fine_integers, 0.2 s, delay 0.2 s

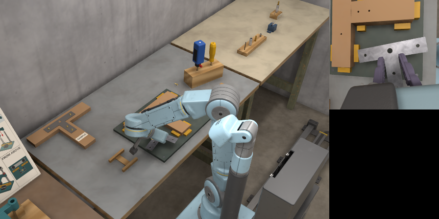R 385 19 46, 11 -60 -79, -98 -19 1, 30. Base. Camera -303 810 1107, 47 -58 -66, -77 -63 1
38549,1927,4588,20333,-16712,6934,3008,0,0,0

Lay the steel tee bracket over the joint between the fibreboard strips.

43087,-2309,5408,25503,-10471,8773,6,1,5,1
